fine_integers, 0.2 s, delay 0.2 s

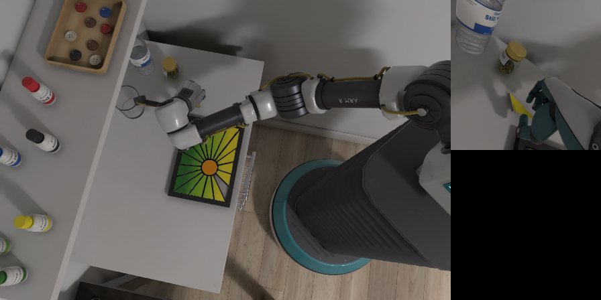R 287 -637 20, -5 -3 -100, -84 -54 5, 14, tips 17 26 106, 17 66 107, 6 43 74, -10 40 66, -21 39 59. Base. Camera 457 -238 1038, -15 -19 -97, -77 64 -1
28663,-63696,1965,27146,-14908,-421,1372,1695,2615,10640,1735,6633,10739,627,4342,7376,-985,4022,6587,-2131,3917,5927,0,0,0

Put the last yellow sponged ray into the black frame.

28626,-63785,1570,27116,-14944,-385,1328,1693,2766,10574,1728,6767,10764,623,4348,7376,-985,3975,6628,-2133,3918,6013,-10,-4,-2
